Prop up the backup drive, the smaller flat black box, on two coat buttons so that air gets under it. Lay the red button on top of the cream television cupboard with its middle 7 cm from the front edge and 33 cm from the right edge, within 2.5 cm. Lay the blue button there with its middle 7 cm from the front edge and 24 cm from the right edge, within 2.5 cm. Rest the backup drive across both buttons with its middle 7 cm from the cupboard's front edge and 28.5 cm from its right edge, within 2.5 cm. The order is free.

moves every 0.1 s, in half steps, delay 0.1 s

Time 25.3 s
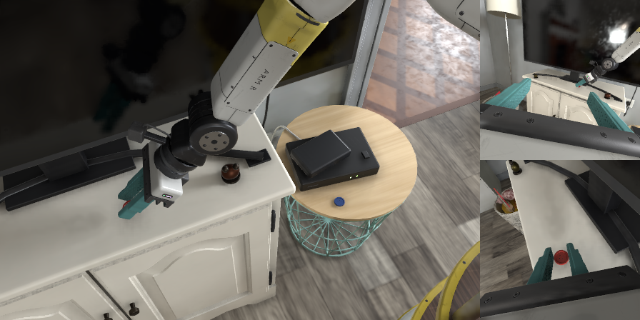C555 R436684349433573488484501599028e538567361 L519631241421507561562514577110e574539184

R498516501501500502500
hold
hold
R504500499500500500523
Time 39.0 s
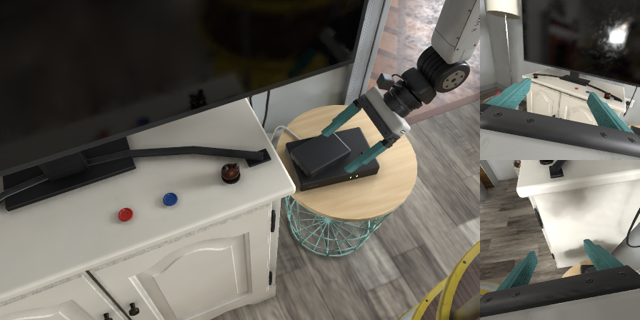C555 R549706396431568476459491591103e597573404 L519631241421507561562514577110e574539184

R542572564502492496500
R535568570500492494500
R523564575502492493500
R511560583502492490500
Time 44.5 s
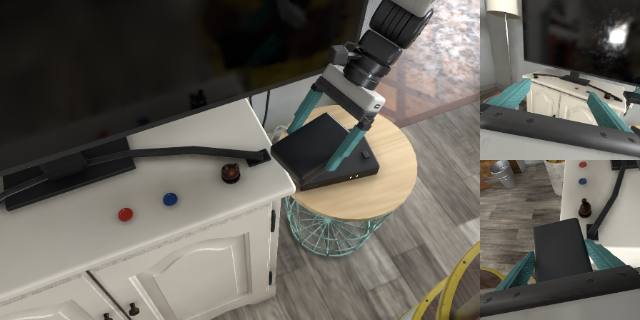C555 R521668369449578463442501582095e574531372 L519631241421507561562514577110e574539184

R403476465500508500500
R400482465501508502500
R399486466501508502500
R400494468500510503500
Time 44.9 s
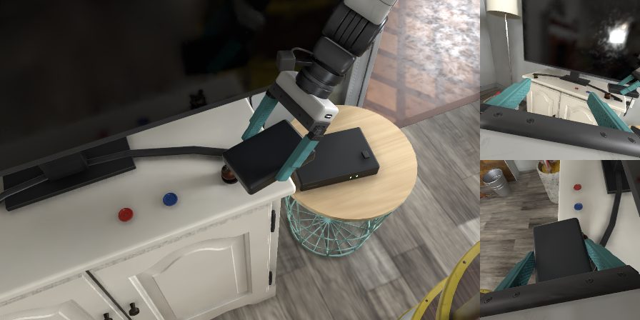C555 R499664362448578466447501585095e565531365 L519631241421507561562514577110e574539184

R400500468500510503500
R400506471501512502500
R400512473501512502500
R401520478501512502500
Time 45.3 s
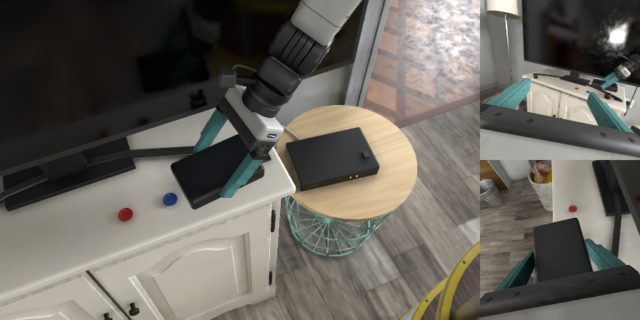C555 R476665355444578470454501589095e555537360 L519631241421507561562514577110e574539184

R403528484500512500500
R407536491500512500500
R415540500501512502500
R435536504501512502500
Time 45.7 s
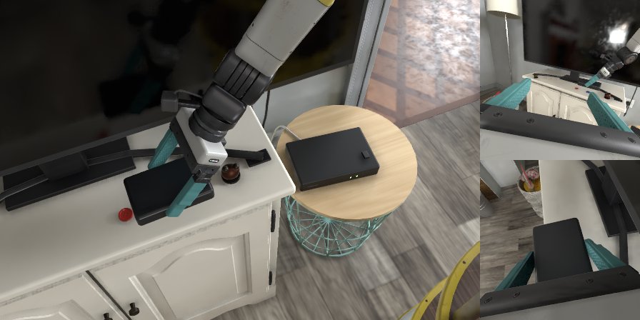C555 R454673351442578475462501592095e542550355 L519631241421507561562514577110e574539184

R454524505501510502500
R477510507
hold
R504498502
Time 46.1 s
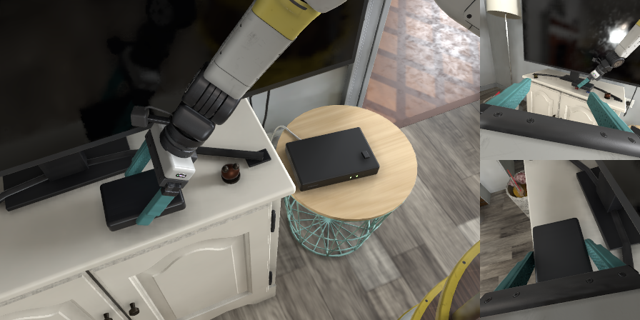C555 R445678352441578479467500594095e539555354 L519631241421507561562514577110e574539184

hold
hold
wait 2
R504498499
hold
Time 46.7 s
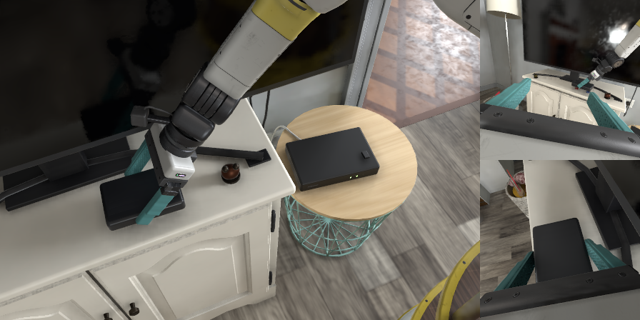C555 R445678353441578479467500594095e539555354 L519631241421507561562514577110e574539184

R504496499
hold
hold
R502504499
R502514499
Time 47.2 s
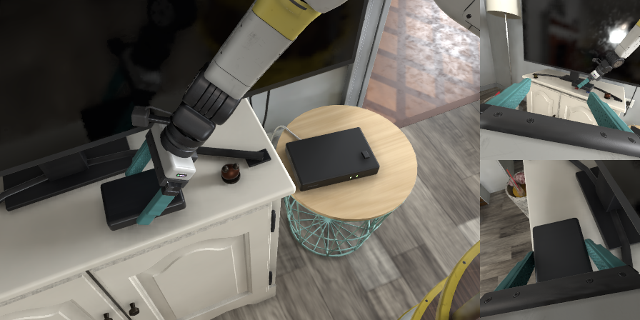C555 R445678353441578479467500594095e539556354 L519631241421507561562514577110e574539184

R504518499
R503514500
R503514500
R503514500
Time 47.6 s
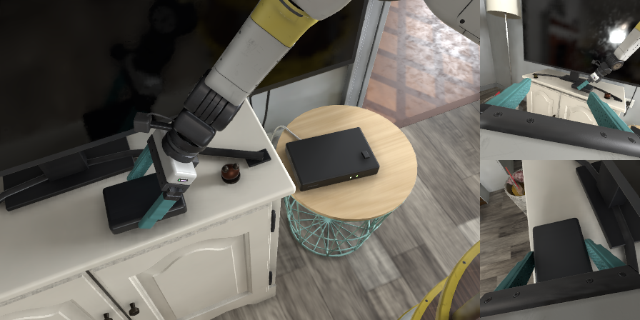C555 R445682352441578479467500594095e538559356 L519631241421507561562514577110e574539184

R503506500
hold
hold
hold
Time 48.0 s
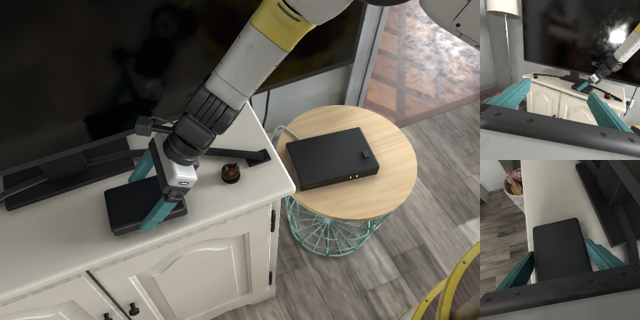C555 R445684353441578479467500594095e538560356 L519631241421507561562514577110e574539184

R502500499500500500515
hold
hold
hold
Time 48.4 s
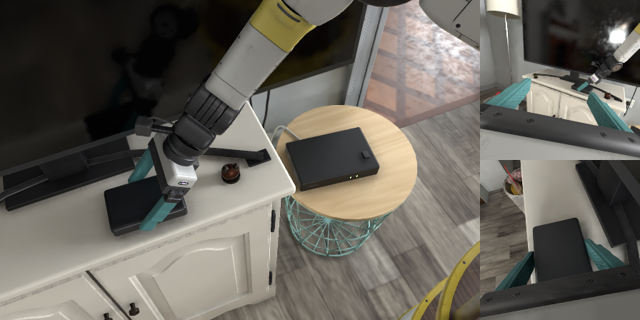C555 R445684353441578479467500594095e538560356 L519631241421507561562514577110e574539184

hold
hold
R504496499
R508482501
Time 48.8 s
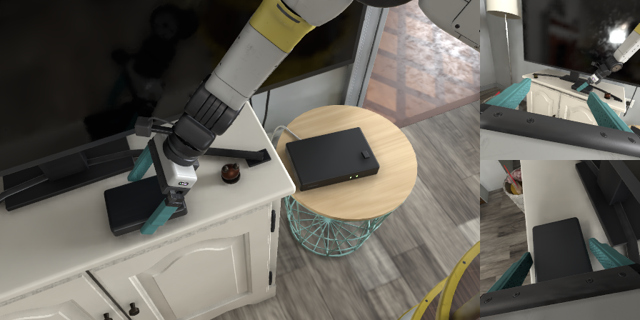C555 R445684353441578479467500594110e538560356 L519631241421507561562514577110e574539184

R513464502
R520446504
R528434502
R541428499
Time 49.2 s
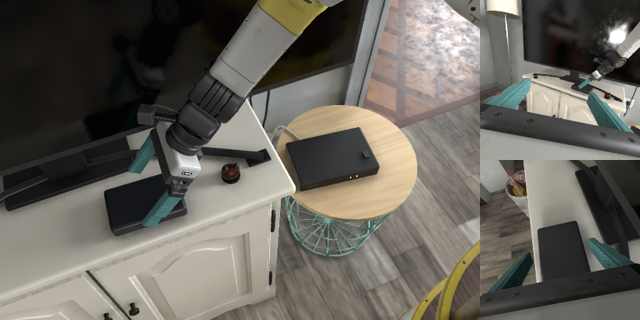C555 R449673353440578479467500594110e542550355 L519631241421507561562514577110e574539184

R549428492
R549434489
R546444489
R535458491
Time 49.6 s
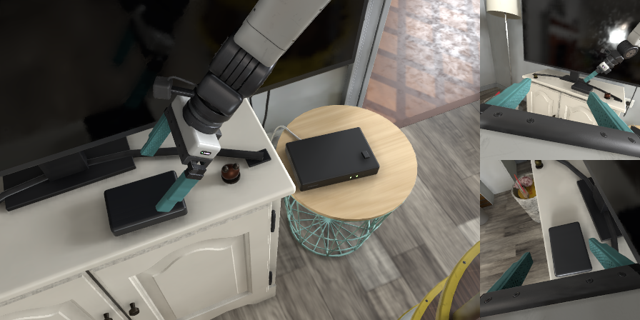C555 R458661352440578479467500594110e549539354 L519631241421507561562514577110e574539184

R523470493
R513484497
hold
hold
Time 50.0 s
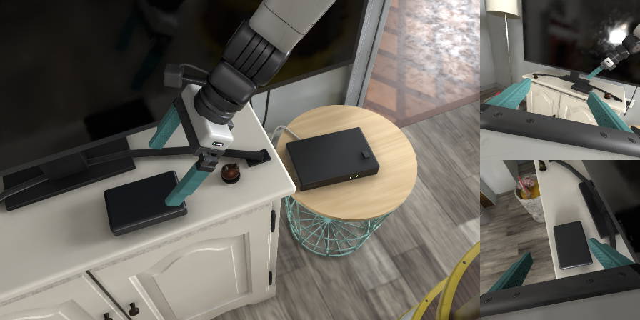C555 R462655351441578479467500594110e554532352 L519631240421507561562514577110e574539184

hold
hold
hold
hold
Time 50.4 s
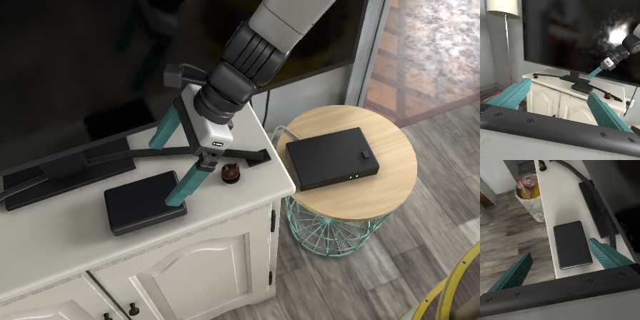C555 R462655351441578479467500594110e554532352 L519631241421507561562514577110e574539184

hold
hold
hold
hold
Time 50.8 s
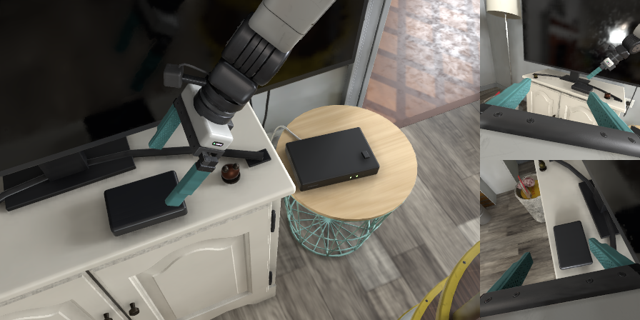C555 R462655351441578479467500594110e554532352 L519631241421507561562514577110e574539184

done
